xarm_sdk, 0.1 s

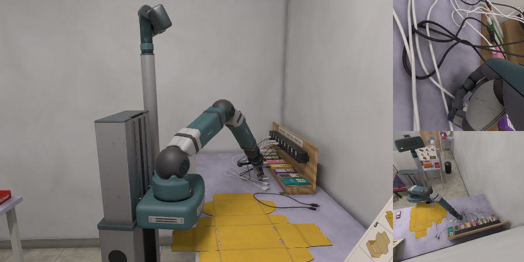R 416 606 -2, 27 -5 -96, 18 98 0, 0, tips 18 41 106, 19 52 108, 7 45 63. Base. Camera 264 -845 580, -14 97 -20, 99 14 -3
arm.set_servo_cartesian([415.6, 606.1, -1.7, 179.9, 16.2, 169.9])
arm.set_gripper_position(0)
arm.move_thumb(17.6, 40.7, 105.9)
arm.move_index(19.1, 51.8, 108.0)
arm.move_middle(6.8, 44.6, 62.8)
base.move(0.0, 0.0, 0.0)

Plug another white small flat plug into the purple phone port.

arm.set_servo_cartesian([416.1, 605.4, -2.9, 179.9, 16.1, 169.8])
arm.move_thumb(19.6, 49.7, 101.0)
arm.move_index(21.1, 43.8, 102.0)
arm.move_middle(6.8, 44.6, 63.8)
base.move(0.1, 0.0, 0.0)
